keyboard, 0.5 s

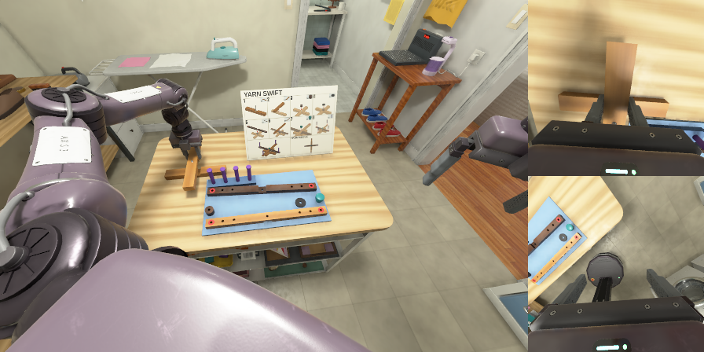R 356 267 184, 0 100 0, 88 0 -47, 110. L -302 568 571, 0 100 1, 99 -1 12, 39. Base. Head 28 51. Camera 642, 0 78 63, 100 0 0

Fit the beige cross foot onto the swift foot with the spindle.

L> f9 s2 x10
